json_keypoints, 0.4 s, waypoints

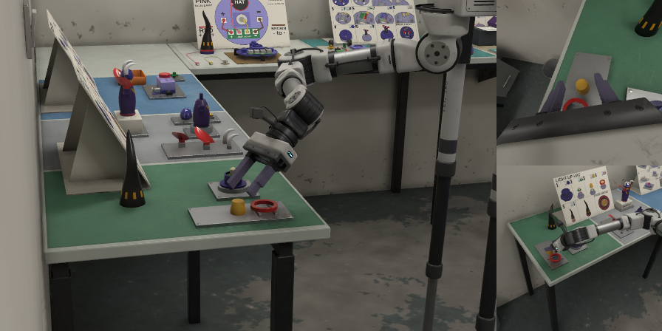R 793 292 867, 68 35 -64, 46 -89 1, 56. Base. Camera 1116 1908 1455, -19 -93 -31, -98 20 1
{"arm": {"points": [710.9, 250.4, 944.6, 775.2, 325.8, 867.0, 810.0, 258.5, 867.4]}, "base": [0.0, 0.0, 0.000]}

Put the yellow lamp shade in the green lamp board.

{"arm": {"points": [720.8, 253.4, 909.5, 783.4, 329.5, 831.1, 818.8, 262.5, 831.0]}}
